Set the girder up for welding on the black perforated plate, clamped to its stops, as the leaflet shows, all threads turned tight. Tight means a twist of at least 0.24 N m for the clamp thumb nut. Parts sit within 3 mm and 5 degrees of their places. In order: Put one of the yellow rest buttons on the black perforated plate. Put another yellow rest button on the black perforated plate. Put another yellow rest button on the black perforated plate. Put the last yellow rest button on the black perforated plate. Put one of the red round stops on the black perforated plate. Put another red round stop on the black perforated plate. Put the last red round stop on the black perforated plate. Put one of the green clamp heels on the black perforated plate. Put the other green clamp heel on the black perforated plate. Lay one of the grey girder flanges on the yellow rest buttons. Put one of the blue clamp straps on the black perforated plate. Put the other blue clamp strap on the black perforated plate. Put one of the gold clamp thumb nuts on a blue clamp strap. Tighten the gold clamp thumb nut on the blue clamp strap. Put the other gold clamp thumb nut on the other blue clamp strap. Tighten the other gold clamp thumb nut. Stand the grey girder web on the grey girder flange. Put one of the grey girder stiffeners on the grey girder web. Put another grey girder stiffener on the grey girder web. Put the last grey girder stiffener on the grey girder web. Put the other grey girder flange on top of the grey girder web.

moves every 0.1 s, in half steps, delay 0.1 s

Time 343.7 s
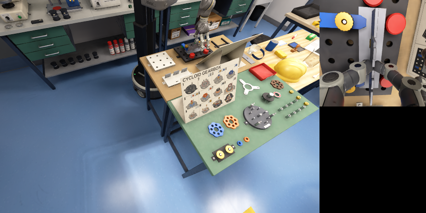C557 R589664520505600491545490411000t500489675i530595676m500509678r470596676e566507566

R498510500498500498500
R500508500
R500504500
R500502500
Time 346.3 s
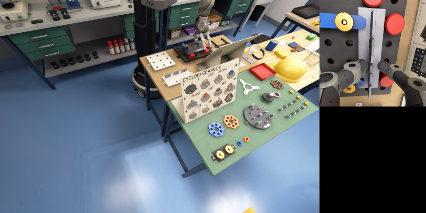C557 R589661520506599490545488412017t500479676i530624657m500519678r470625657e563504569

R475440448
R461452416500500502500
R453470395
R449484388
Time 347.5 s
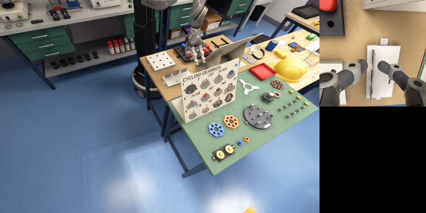C557 R562660462504600492545491411017t500479676i530625657m500519678r470625657e553519531

R497542494
R500518502
R502502502
hold
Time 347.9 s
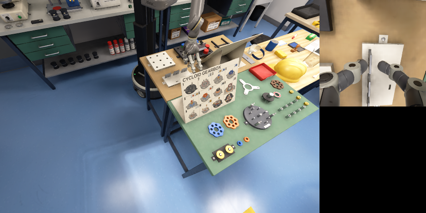C557 R561668460505599491545490411017t500479676i530625657m500519678r470625657e553522528

hold
R500510500
R500522500500498500500
R498530498
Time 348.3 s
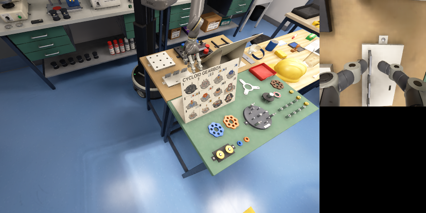C557 R561670459505599491545489411017t500479676i530625657m500519678r470625657e553524527

R500532500
R500526502
R500520502
R500514500
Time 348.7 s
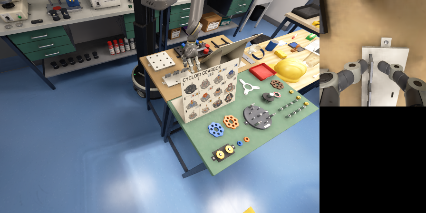C557 R561676460505599491545490412017t500479676i530625657m500519678r470625657e553527524

R500508498
hold
R500500500
hold
hold
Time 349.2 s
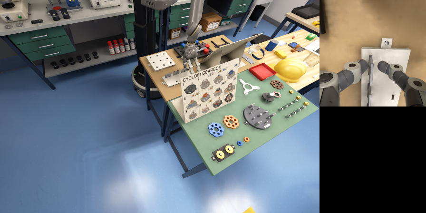C557 R561677459505599491545489412017t500479676i530625657m500519678r470625657e553528523

Rt500505500m500496500
Rm500495500
Rt500506500m500495500
Rt500505500m500495500
Rt500505500m500495500
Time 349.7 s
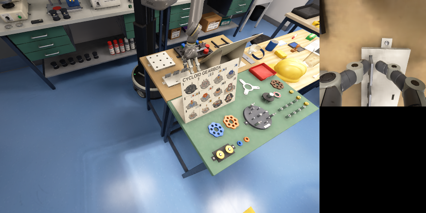C557 R561677459505599491545489412006t500485676i530625657m500514678r470625657e553528523

Rt500505500m500495500
Rt500501500m500499500
R500496500t500510496i500498502m500485493r500498502
R500490500t500519490i500495505m500470483r500495505e506496509
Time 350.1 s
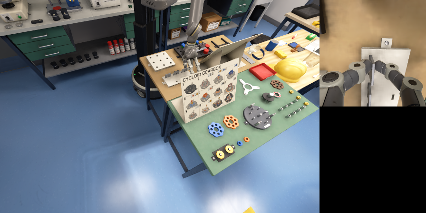C557 R561677459505599491545489412001t500487676i530625657m500511678r470624657e553528523

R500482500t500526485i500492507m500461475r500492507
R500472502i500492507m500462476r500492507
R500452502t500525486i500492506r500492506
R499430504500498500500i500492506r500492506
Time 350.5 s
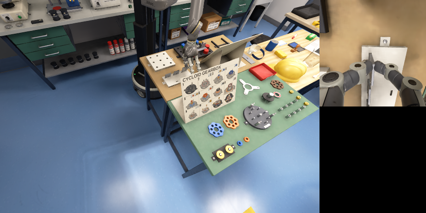C557 R561671460505599490545489412000t500489675i530615665m500510677r470615665e553524527

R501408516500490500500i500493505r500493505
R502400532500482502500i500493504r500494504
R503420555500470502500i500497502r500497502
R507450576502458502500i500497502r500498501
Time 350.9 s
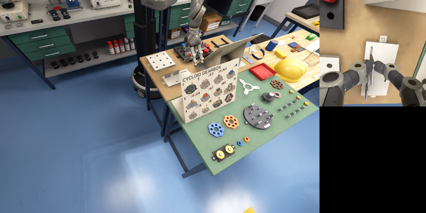C557 R562651466506599490557488419000t500489675i530607671m500510677r470608670e548509538

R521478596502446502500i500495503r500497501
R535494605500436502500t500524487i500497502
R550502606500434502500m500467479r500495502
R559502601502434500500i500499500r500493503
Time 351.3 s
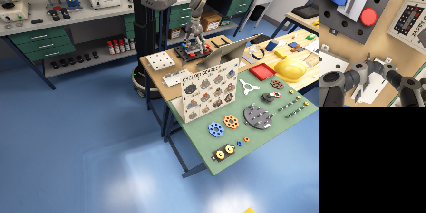C557 R567648486509599493584489447000t500492674i530604673m500506676r470604672e543501545

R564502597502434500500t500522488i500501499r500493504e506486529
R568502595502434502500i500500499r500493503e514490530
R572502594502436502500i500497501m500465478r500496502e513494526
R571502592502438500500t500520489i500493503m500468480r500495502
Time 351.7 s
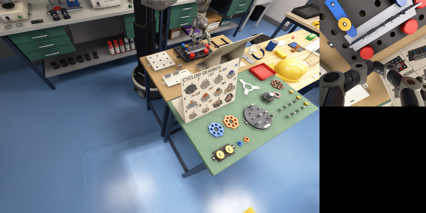C557 R584649510510599499599490501000t500491674i530602673m500507676r470595676e544497554

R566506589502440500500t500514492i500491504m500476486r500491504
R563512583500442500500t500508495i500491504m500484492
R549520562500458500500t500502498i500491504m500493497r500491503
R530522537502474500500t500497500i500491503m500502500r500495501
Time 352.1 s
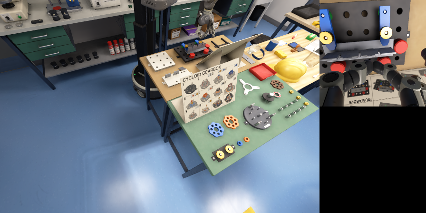C557 R597651527509600503591490540000t500489674i530592677m500507677r470586680e549499557

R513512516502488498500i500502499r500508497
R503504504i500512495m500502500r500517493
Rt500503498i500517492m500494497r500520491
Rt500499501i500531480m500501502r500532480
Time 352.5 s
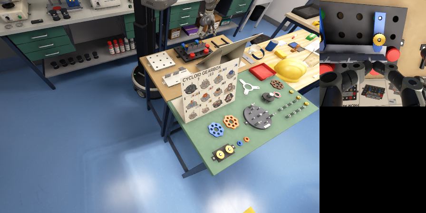C557 R599653529510599504588489545000t500488674i530599674m500509676r470599674e550500556

hold
R500504500500504500500m500501502
R500512502502508498500t500500501m500498500
R500522502t500502501
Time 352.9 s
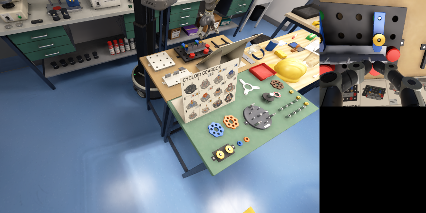C557 R599654530510599505590489543000t500486675i530624657m500510678r470624658e551500555

R500526500500502498500t500500501
R500526500t500508496i500497503m500485493r500498501
R500524502t500518490i500493506m500470483r500495504
R500522500t500521488i500493506m500468480r500493506
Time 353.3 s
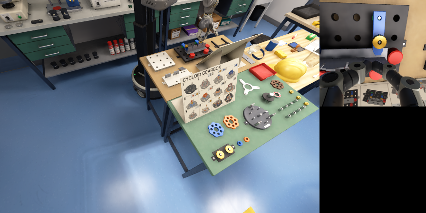C557 R599659530511599504590488542000t500488675i530623658m500506677r470622659e553503553

R500520498t500514493i500492506m500477487r500492506
R500518500t500507496i500492506m500486493r500492506
R500518500t500501499i500492506m500495498r500492506
R500516500t500498500i500492505m500501500r500492505
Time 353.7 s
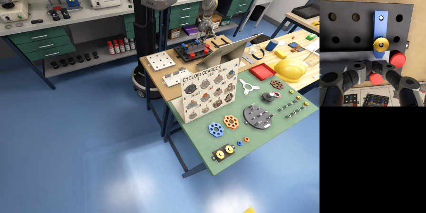C557 R599664530511599504590488542000t500487675i530612667m500506677r470612667e555506550

R500512500t500498500i500492505r500492505
R500508500i500496502r500496503
Rt500504498i500500499m500493497r500500499
Rt500514493i500502498m500479488r500501499
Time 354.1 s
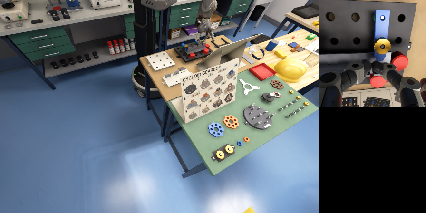C557 R599666530511599504590488542000t500486675i530605671m500507677r470606671e556508549

Rt500499501i500520486m500503502r500519486
R500496500t500497501
R500488500m500505502
R498478500t500499501m500502501
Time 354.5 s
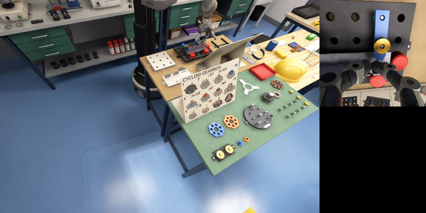C557 R599665530511599504590488542001t500485675i530624658m500509678r470624658e556507549

R498468500m500501500
R500466500t500501501m500499500
R500478500t500502500m500498500
Rt500503500
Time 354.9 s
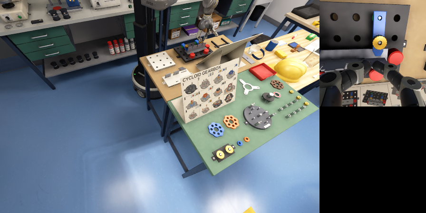C557 R599659530512599504590488542001t500485676i530625657m500509679r470625657e553503552

Rt500504500
Rt500504500
R504498501t500502499m500494498
R531490504507500503500t500512494i500497503m500478489r500497502
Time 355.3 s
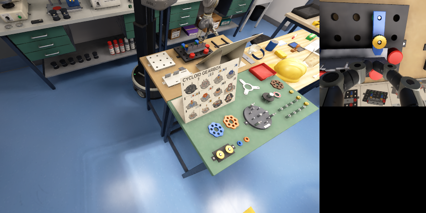C557 R599659530511599504590488542000t500488676i530625657m500508679r470625657e553503553

R563482510514500507500t500516492i500492506m500473485r500491507e533518512
R597486516519500513500t500509496i500492507m500484492
R620496521523500514500t500502499i500492506m500494497r500492506
R620516519523500514500t500500499i500492506m500498498r500492506
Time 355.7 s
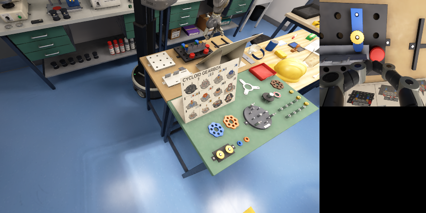C557 R619656533503598518591490540000t500488675i530617664m500506678r470616664e563511553

R609534517523500512500t500500499i500493505r500492505
R589562515518500509500i500495503m500497499r500493505
R567590511513500506500i500498501m500497499r500497502
R538590507509500502500r500501500
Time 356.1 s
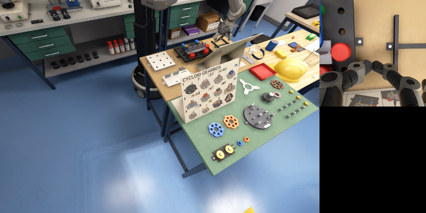C557 R638669537494595531592492539000t500487675i530609669m500507678r470608670e579535548

R515570501r500502499
R502536500r500502499
R500512500r500501499
Ri500501499r500501499
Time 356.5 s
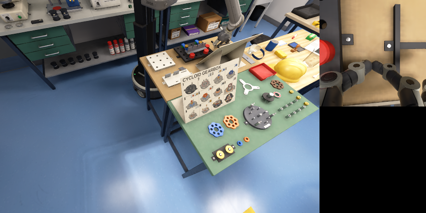C557 R640679537495594533592492539000t500487675i530609669m500507678r470610669e582544546

hold
hold
R498506500
R500512500
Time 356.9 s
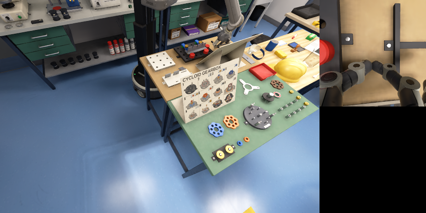C557 R640679537495595532592491539000t500487675i530610668m500507678r470611668e582544546

R500514500
R500508500
R500504500
hold
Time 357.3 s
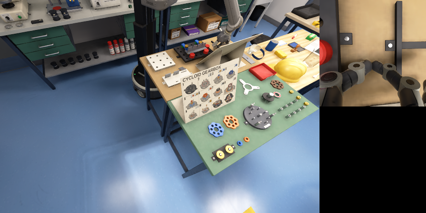C557 R640681537495594532592491539000t500487675i530610668m500507678r470611668e582545546

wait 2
R498500500t500501500i500503498m500499499r500502498
Rt500497500i500509494m500505500r500508494
Rt500494501i500512491m500509501r500513490
Rt500494501i500511491m500509501
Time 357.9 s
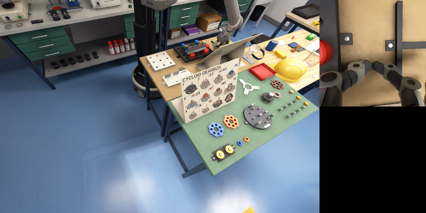C557 R640681537495595532592491539004t500485675i530618662m500511678r470618662e582545546

Rr500507494
Rt500498500m500502500
R500498500493498497500i500501499
R500494498486494493500
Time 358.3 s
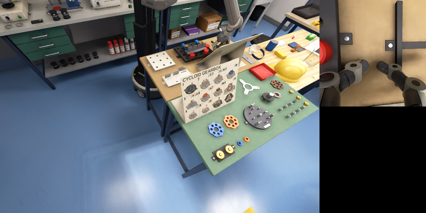C557 R640682537496595531591491540013t500481676i530625657m500517678r470625657e582544546

R498490500482492491500t500501500
R498492500482492489500
R500494500482490489500
R498494500482490489500
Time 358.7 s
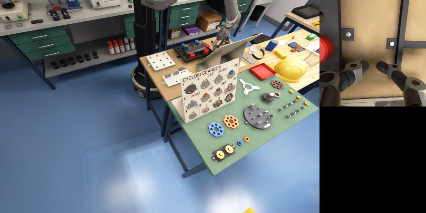C557 R640680537502598518588490547012t500482676i530625657m500517678r470625657e581536552

R498492500481490487500
R498492500481492487500
R498496498488494492500
hold
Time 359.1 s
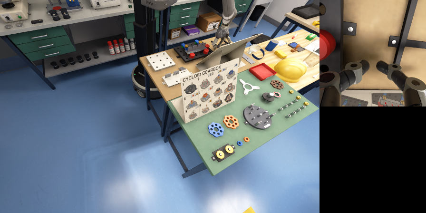C557 R640679536509599506584489554012t500482676i530625657m500517678r470625657e580530556

hold
hold
R500498502t500502500m500497499
Rt500504500m500494499
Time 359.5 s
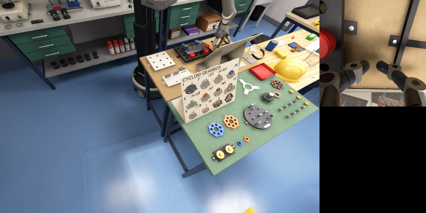C557 R640679536509599506584489554011t500482676i530625657m500516678r470625657e580530556

Rt500504500m500495500
Rt500504500m500496500
Rt500504500m500496500
Rt500504500m500495500
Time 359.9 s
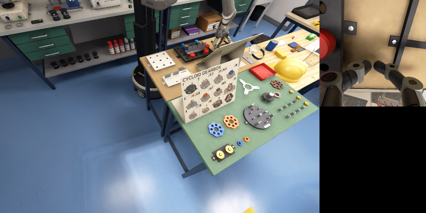C557 R640679536509599506584489554000t500487676i530625657m500510678r470625657e580530556

Rt500504500
R500498500t500505498i500499501m500492497r500498502
R500494500t500511495i500493506m500483492r500493506
R500486500t500505498m500492496r500493506
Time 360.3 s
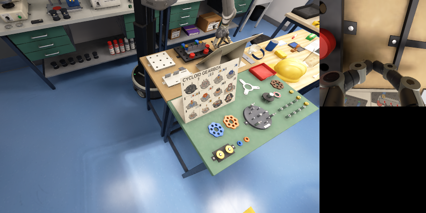C557 R640678536509599506584489554000t500489675i530623658m500508678r470623659e580530556

R500480500t500503499i500492506m500496498r500492506
R498484500t500502499i500492506r500492506
Ri500492506r500492506
Rt500502499i500494504m500496498r500494504
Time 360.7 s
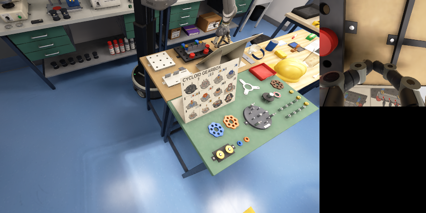C557 R640675536509599506584489554000t500489676i530613666m500508678r470613666e579528557

Rr500497502
R500498498t500502499
R493482493500504500500t500499499i500503498m500499499r500503498
R479464488500508500500t500494500i500510493m500506500r500509494e483468509
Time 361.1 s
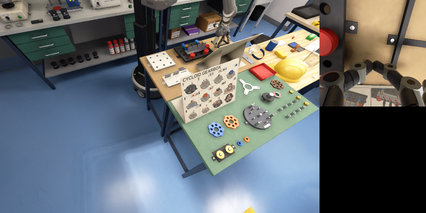C557 R639674536509599506584489553000t500488675i530610668m500509678r470610668e578527557

R449454471500518500500t500489500i500512491m500511500r500513490
R419456453500530500500i500511491m500511501r500511491
R402468438500538500500i500507494r500507494
R395482435500540502500m500503500
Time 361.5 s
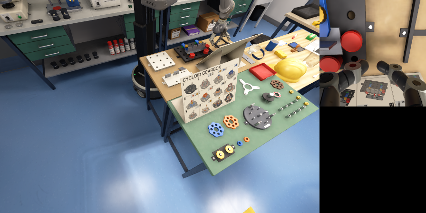C557 R624665526511599503593489535018t500479675i530623658m500519678r470623658e569515555

R393490435500540502500
R393494435500540502500t500500501m500499500
R393498433500542500500
R393500433500542500500t500501500
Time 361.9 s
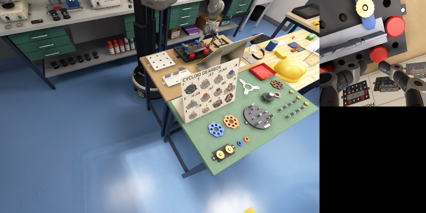C557 R600663512511599500599489504019t500478676i530624657m500520678r470625657e558509548

R393500435500540502500
R393500435500540502500e459492469
R395500433500540500500e459494469
R397500433500542500500e459496465
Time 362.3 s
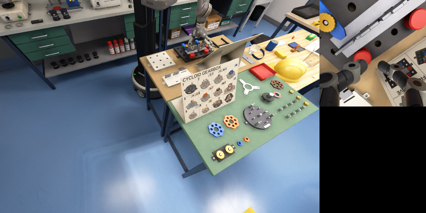C557 R577663497511599497596489473018t500478676i530624657m500519678r470625657e548507540

R397500431500542502500
R398500428500542502500
R399500424500544500500
R405500421500544500500
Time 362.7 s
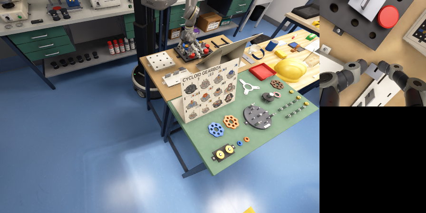C557 R555663481509599494582489443018t500478676i530624657m500519678r470625657e538508532

R414500417500546500500
R430500412498546500500
R466502409498542502500
R507506413500538502500
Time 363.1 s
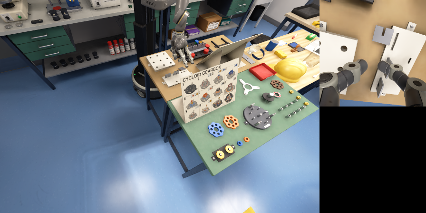C557 R540664462506599492557490419017t500478676i530624657m500519678r470625657e536514524

R527516431498526500500e548550482
R524526457498516500500e536544485
R512520479498508500500e516528489
R505508493
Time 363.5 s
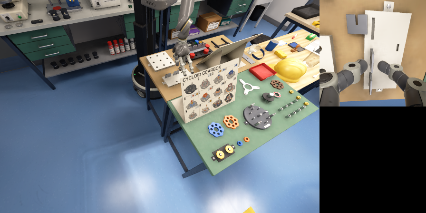C557 R544668451504600491545490411017t500478676i530624657m500519678r470625657e544523521

hold
hold
R502510500
R502522500500498500500
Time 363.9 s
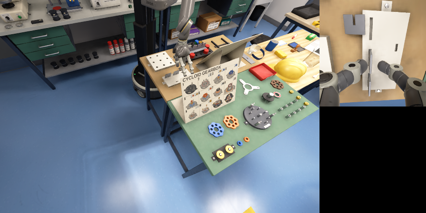C557 R544669451505599491545489411017t500478676i530624657m500519678r470625657e544524520

R502532500
R500532500
R500528502
R500520500
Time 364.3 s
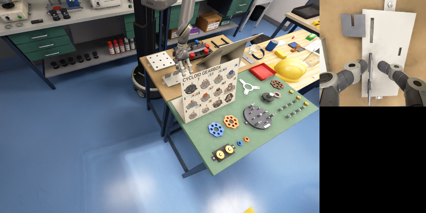C557 R545675451505599491546490412017t500478676i530624657m500519678r470625657e544528517

R500514500
R500508500
hold
R500500500
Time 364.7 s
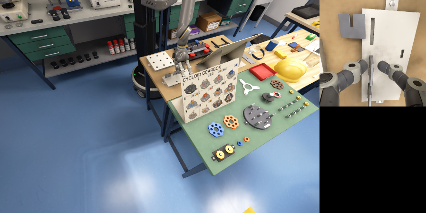C557 R545678451505599491545490412017t500478676i530624657m500519678r470625657e544529516

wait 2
Rt500505500m500494500
hold
Rm500494500
Rt500505500m500494499
Rt500505500m500494500
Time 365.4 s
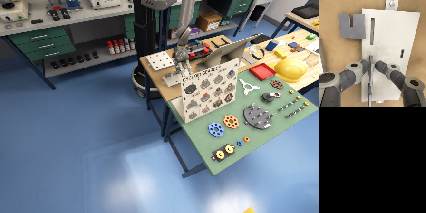C557 R545678451505599491546490412008t500483676i530624657m500514678r470625657e544529516

Rt500505500m500495500
Rt500504498i500500501m500493497r500499501
Rt500513494i500496503m500478488r500494505
Rt500522488i500493506m500465478r500493506
